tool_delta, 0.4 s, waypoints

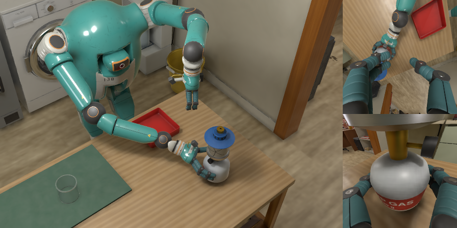R 217 1405 1090, 91 26 -32, -33 0 -94, 101, tips 0 -59 146, 12 58 147, -12 59 147. L 101 1139 1182, 1 100 1, -13 0 99, 39, tips 0 29 145, 12 -27 146, -12 -27 146. Base. Camera 1469, 2 71 70, 100 -3 0

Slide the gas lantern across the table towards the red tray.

R488485449523501494485t500534498i500473500m500472500 L501501500500500500501t500500500i500499500m500500500 B500500500
